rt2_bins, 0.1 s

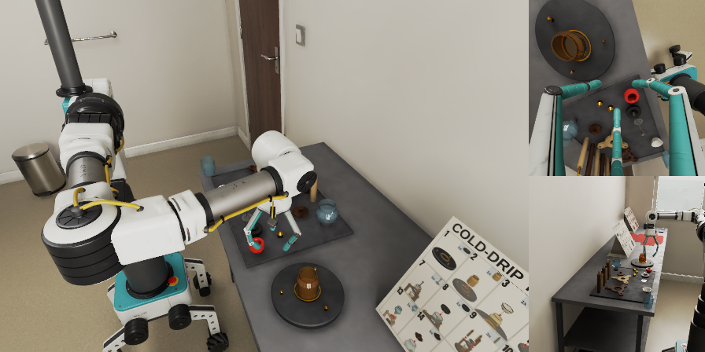R 417 -428 883, -1 14 -99, -59 80 12, 67, tips 0 -40 200, 34 20 199, -35 20 199. Base. Camera 230 -982 1497, 25 78 -57, 94 -34 -5

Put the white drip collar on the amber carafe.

0 128 132 123 130 128 126 156 128 128 128 128 128 128 128 128 128 128 128 128
